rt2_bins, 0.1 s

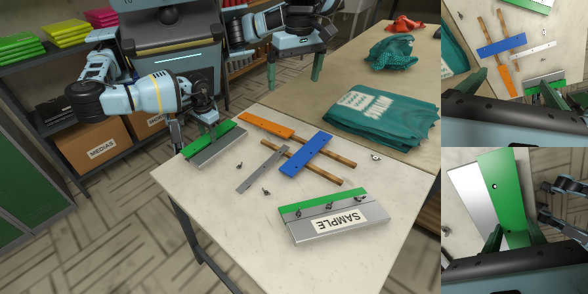R 361 44 36, 0 1 -100, -86 -51 -1, 50. L 511 282 280, 1 -1 -100, 0 -100 1, 110. Base. Camera 1019 5 566, -74 9 -67, 21 97 -11

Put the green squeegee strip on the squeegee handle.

0 128 128 128 128 128 128 163 128 128 128 128 128 128 0 128 128 128
